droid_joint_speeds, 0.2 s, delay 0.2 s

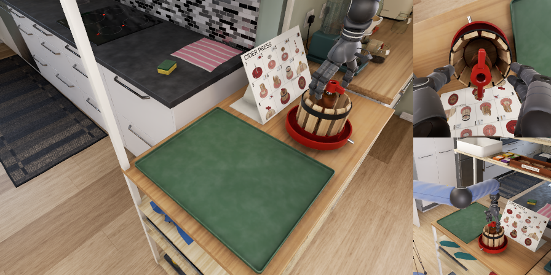R joints 100 61 -111 99 -76 4 42, 736 -500 214, 0 2 -100, 10 99 2, 119, tips 0 -71 177, 15 70 178, -15 70 178. Torso joints 905. Base. Camera 296 295 736, 61 -38 -69, -53 -85 -1

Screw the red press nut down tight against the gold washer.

[0.15, -0.08, -0.19, 0.02, 0.04, 0.08, 0.09, 0.21, 0.000, 0.000, 0.000, 0.000, 0.000, 0.000, 0.000, 0.000, 0.000, -0.001, 0.000, 0.000, 0.00]
